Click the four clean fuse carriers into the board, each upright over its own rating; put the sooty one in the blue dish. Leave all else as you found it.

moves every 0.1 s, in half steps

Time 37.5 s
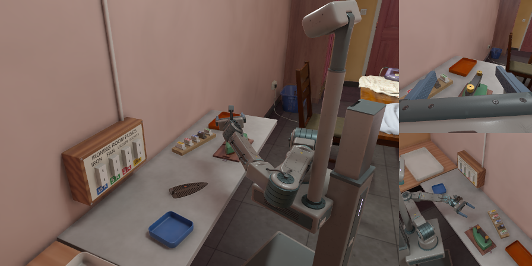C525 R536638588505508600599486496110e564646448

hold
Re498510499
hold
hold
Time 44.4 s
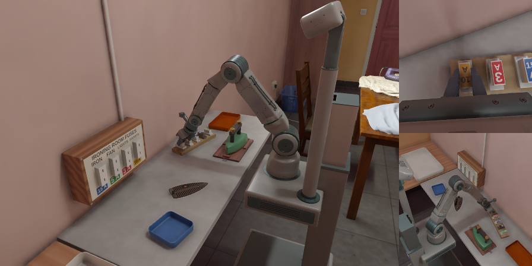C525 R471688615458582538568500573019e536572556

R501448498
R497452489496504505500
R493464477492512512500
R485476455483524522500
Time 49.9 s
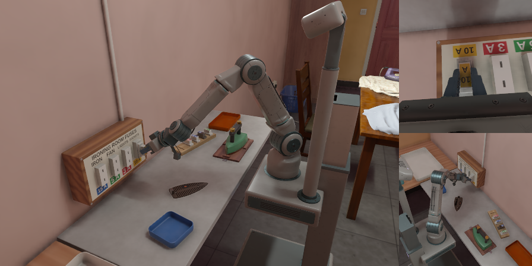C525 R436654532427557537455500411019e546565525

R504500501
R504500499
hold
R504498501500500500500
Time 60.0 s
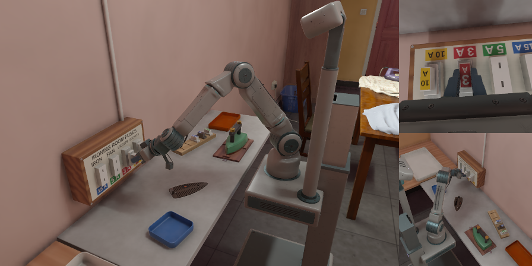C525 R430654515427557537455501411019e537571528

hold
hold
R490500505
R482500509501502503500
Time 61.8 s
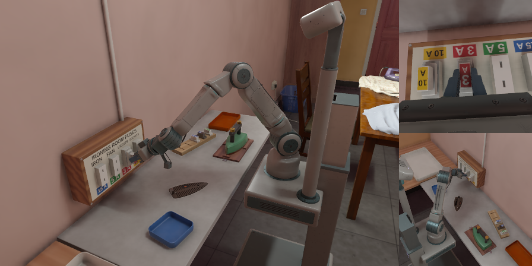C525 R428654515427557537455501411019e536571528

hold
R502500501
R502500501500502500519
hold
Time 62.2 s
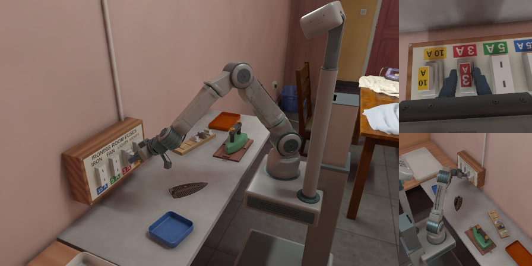C525 R428654515427557537455500411038e536571528

hold
hold
R503500499
R507500498
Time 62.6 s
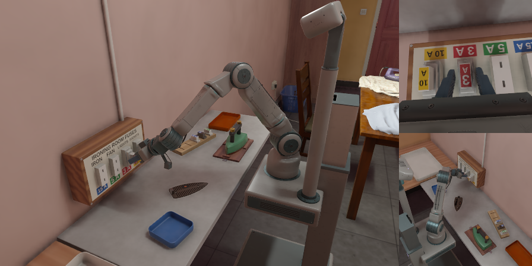C525 R429654515427557537455501411038e536571528

R517500493
R532500485
R543498478
R537498482
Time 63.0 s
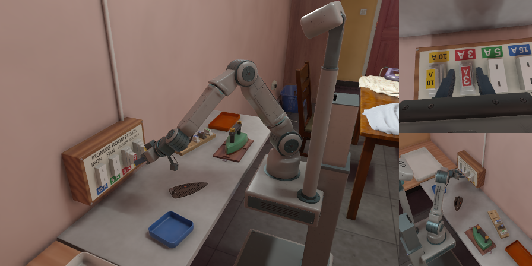C525 R436654511427557537455500411038e539569527

R522500490
R509502497
R508502502496502501500
R513506519487510502500
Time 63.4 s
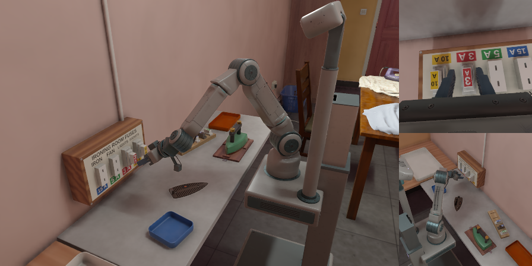C525 R439654511427558537454498411038e541568527

R524512537476518503500
R537522562462532507500
R549528585449544509500
R555532599442554511500
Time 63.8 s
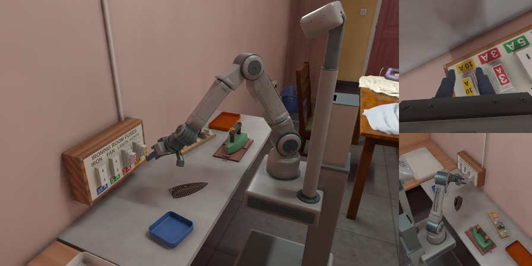C525 R447659526434566536433470432038e546564532

R554534607441562513500
R551534610441568515500
R548534614443570516500
R547532616445572516500
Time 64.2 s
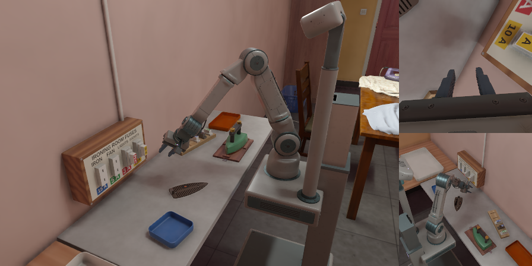C525 R458667551445575536418443492038e552561539

R546530615447574515500
R543530616449576515500
R541530618453576517500
R541528618455578517500
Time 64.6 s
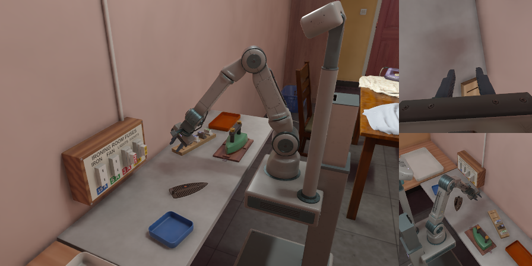C525 R468673576456583535441444558038e554561547

R539524615457578518500
R539522615459578517500
R541522618462578515500
R541522616464576516500
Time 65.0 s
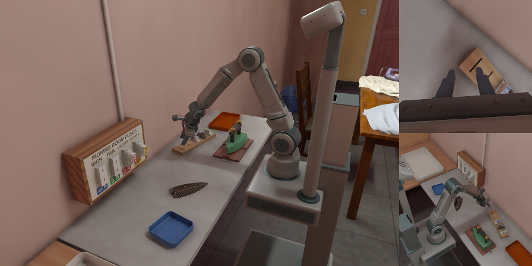C525 R476678602466588532494464593038e554563560

R544520614464576516500
R545518611466576514500e522522584
R545516609469572513500e533526590
R543512595474562511500e539526583
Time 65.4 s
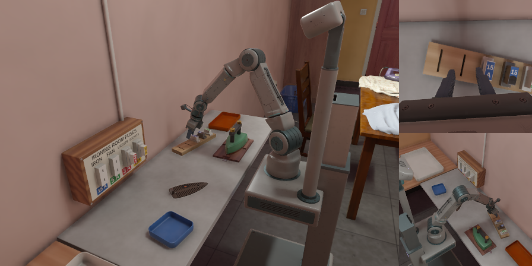C525 R485682626472593526548490587038e558568578

R538510579479550508500e537524570
R526506552486534506500e527518546
R514502529492520504500e517512526
R507500511497508501500e510506514
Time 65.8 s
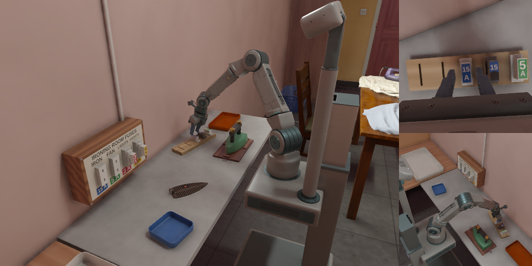C525 R490683636474594523567500574038e564572590

R503500503e506502508
hold
hold
hold
R498506499
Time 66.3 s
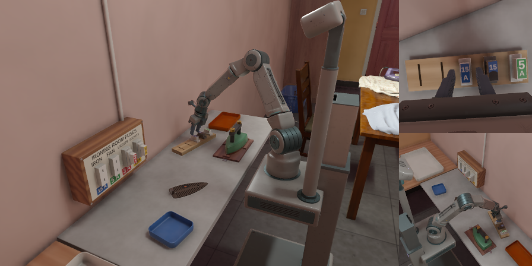C525 R490683636475594523567500574038e565572591

R498512499
R498526499
R501536498
R501534498
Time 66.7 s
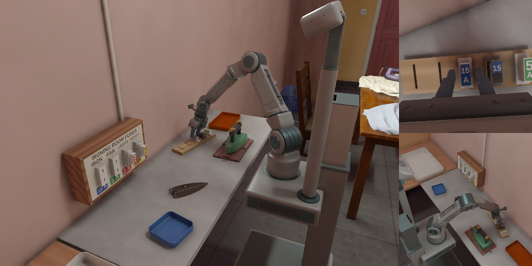C525 R490690636475594523567500574038e563574592

R500522500
R500512500
hold
hold
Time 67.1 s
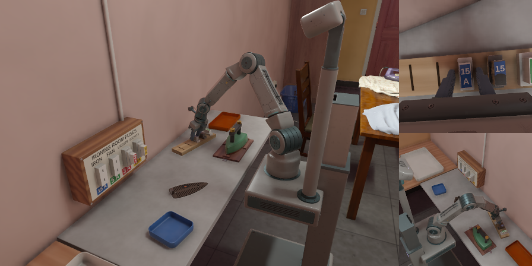C525 R490692636475594523567500574038e561575593

R500498500500500500462
hold
hold
hold
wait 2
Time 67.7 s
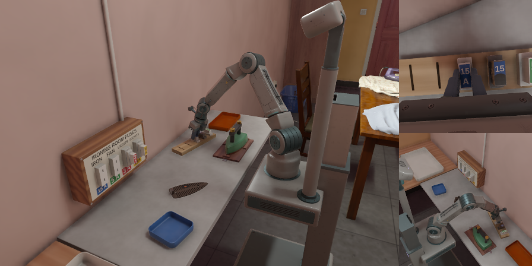C525 R490692636475594523567500574019e561575593

R500492500
R500482500
R500462500
R501448498
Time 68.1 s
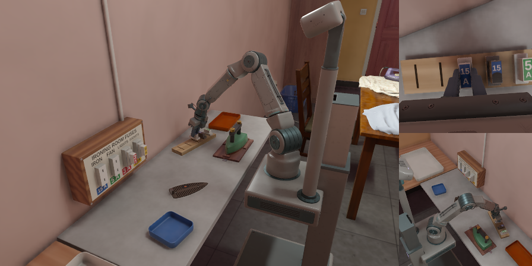C525 R490686636475594523567500574019e563574592

R498452487500498500500
R494466471500496500500
R488478444501494498500
R484482417501490498500
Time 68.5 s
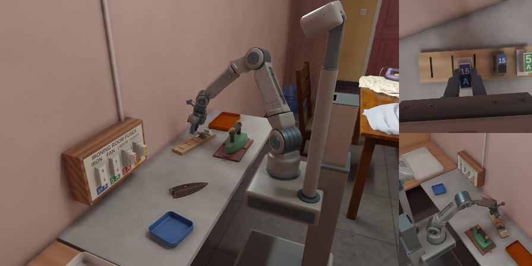C525 R488679627474594523564499577019e566569586

R479482399503488499500
R478482390503488499500
R478482384503486499500
R480480383503486499500
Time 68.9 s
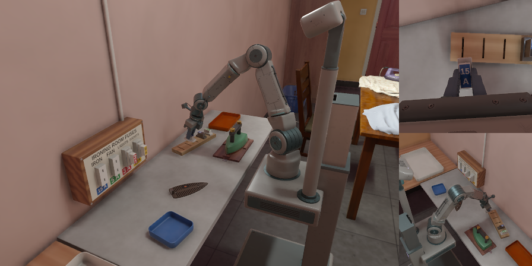C525 R484675602473594522556497583019e564563574

R480478383503486499500
R480478383503486499500
R480478383504486501500
R480476383503486503500
